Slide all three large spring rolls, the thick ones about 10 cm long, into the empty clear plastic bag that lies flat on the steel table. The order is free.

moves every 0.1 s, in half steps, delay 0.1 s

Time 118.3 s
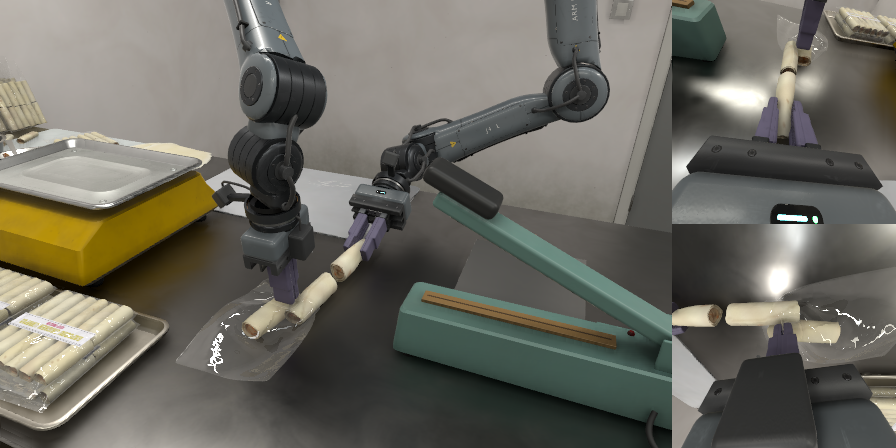C525 R480604399507598516460517410002e461494449 L505604431458544421412500547020e603547479

L495500495
L488500487
L487500483
L489500485
L490498488
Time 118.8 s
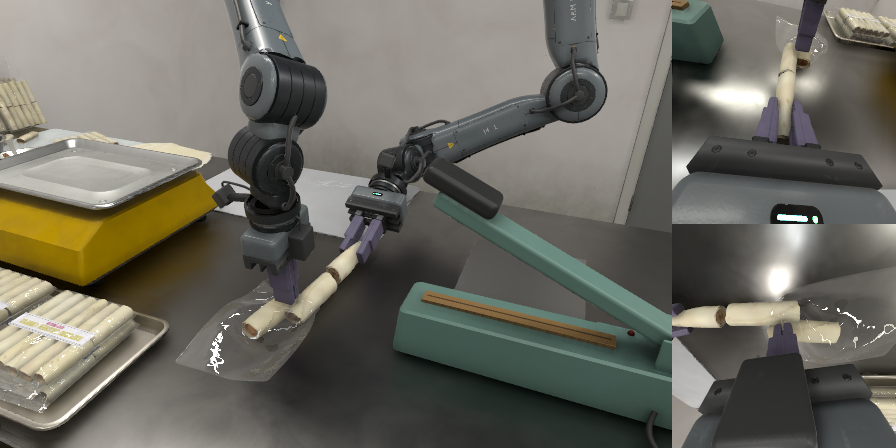C525 R480604399507598516460517410002e461494449 L503604429458544421412500547020e602547478

L492498488
L493500486
L493500486
L493500486
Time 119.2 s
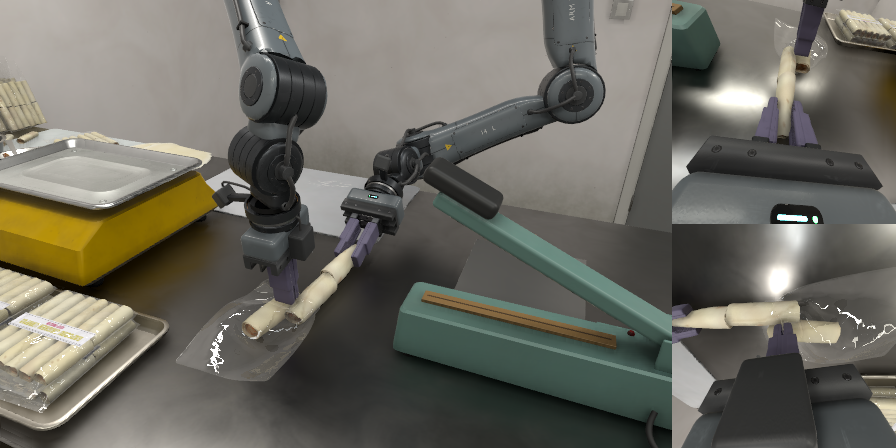C525 R480604399507598516460517410002e461494449 L501604426457544421412500548020e600547476

L495500487
L493500484
L493500484
L493500486
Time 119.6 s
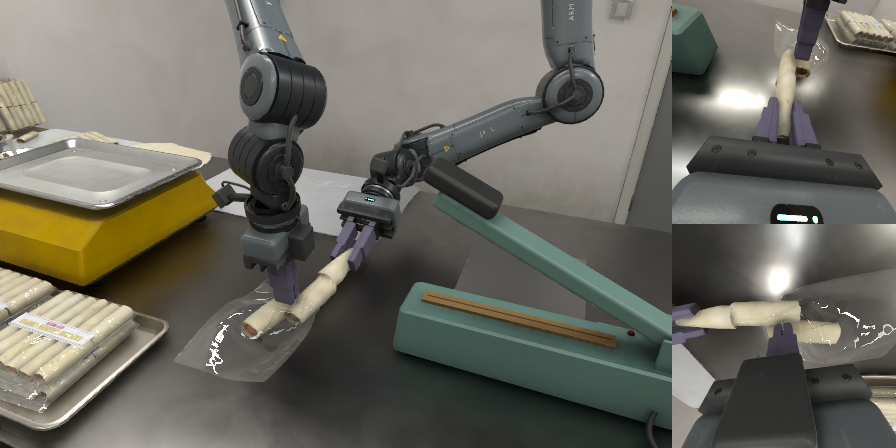C525 R480604399507599516460517410002e461494449 L500604423458544421412501547020e599547475

L493500486
L491500486
L491498484
L493498484
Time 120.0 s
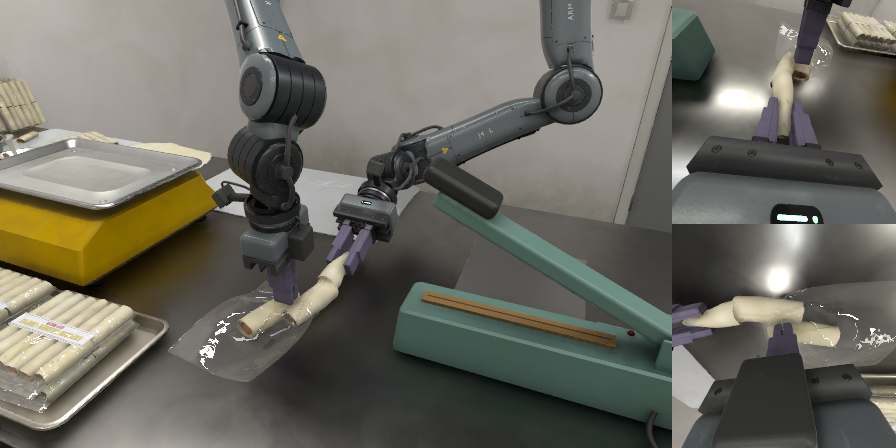C525 R480604399506599516460517410002e461494449 L498604420458544421412500547020e597547474

L493500484
hold
hold
hold
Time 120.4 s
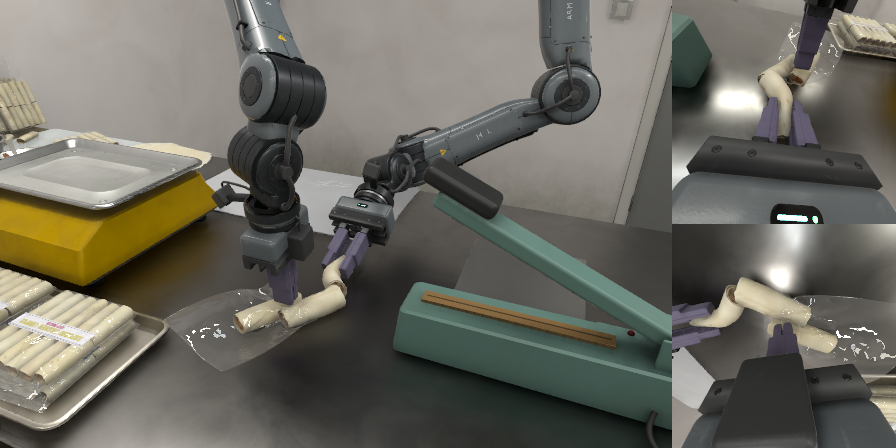C525 R480604399506599516460517410002e461494449 L497604417458544421412500547020e596547472

L500500500
hold
L501500504
L504500511
R501504504 L507498516
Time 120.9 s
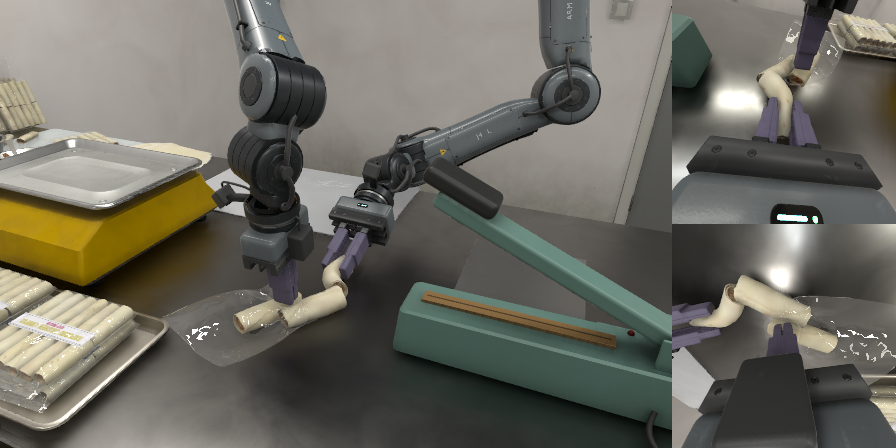C525 R480604399506599516460517410002e461494449 L497604417458544421412500547020e596547473

R501502504 L507498518
R502500502 L507498518
R504498503 L507498518
R505494503 L509498518
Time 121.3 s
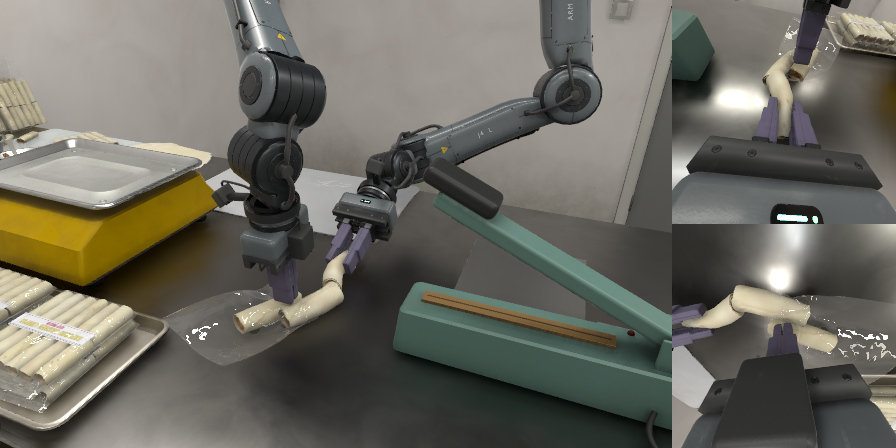C525 R480604399506599516460517410002e460493449 L498604421458544421412500547020e598547474

R506490501 L508496520
R506486499 L508492520
R506486499 L510490520
R508486500 L510490520
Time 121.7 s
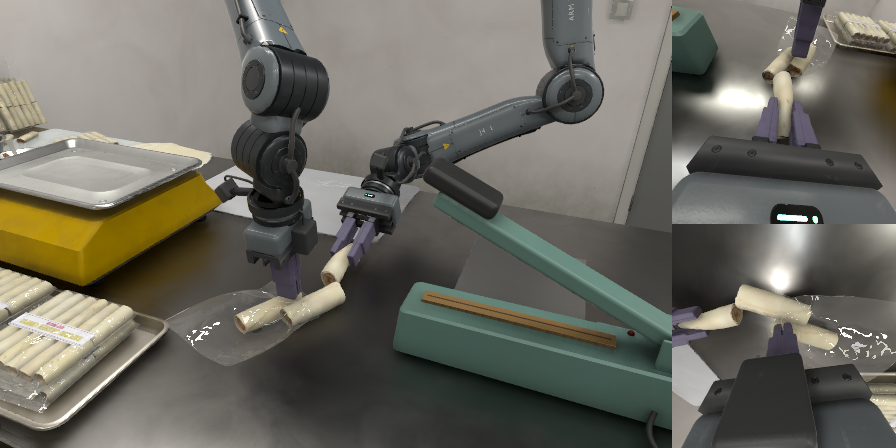C525 R481602399506598516460517410002e459492448 L500603425457544421412500548020e600548476

R511488498 L510490520
R513492498 L507490518
R516494501
R512496500
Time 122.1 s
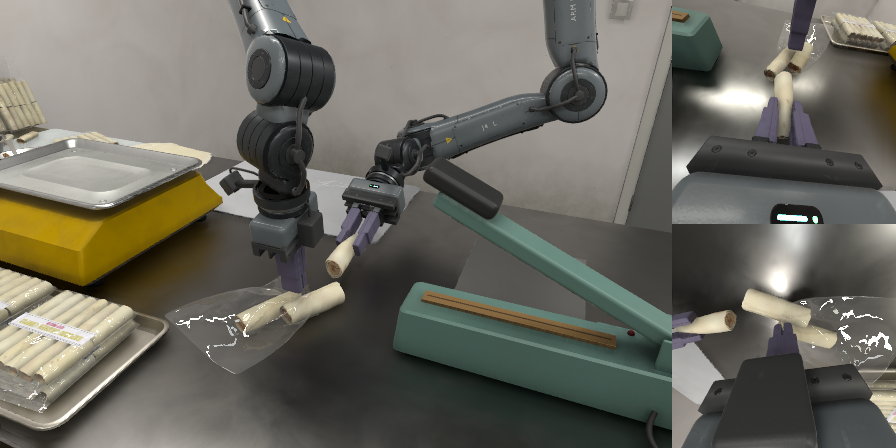C525 R483599399506598516460517410002e459490448 L502600430458544421412500547020e602547478

R506498499 L500500500
hold
hold
hold
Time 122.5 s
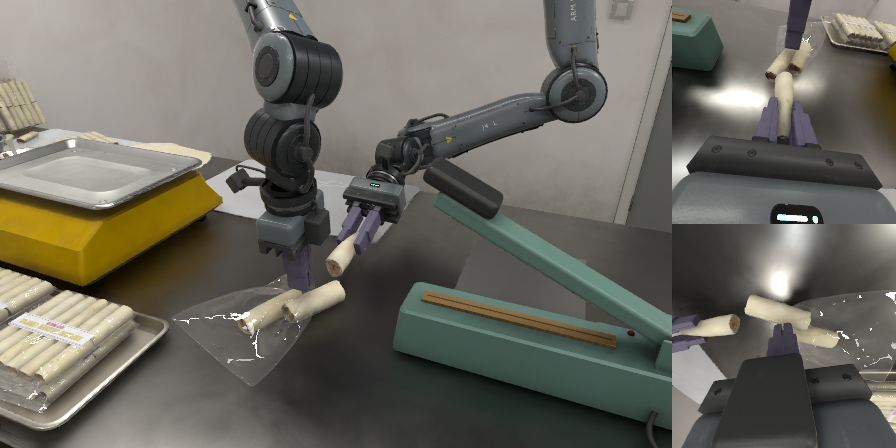C525 R485599399506598516460517410002e460490448 L502600430458544421412500547020e602547478

R495502503 L511502496500506500500e520492482
R488504508 L524504495500512500500
R488504510 L530506492500514500500
R487504512 L526506495500514502500
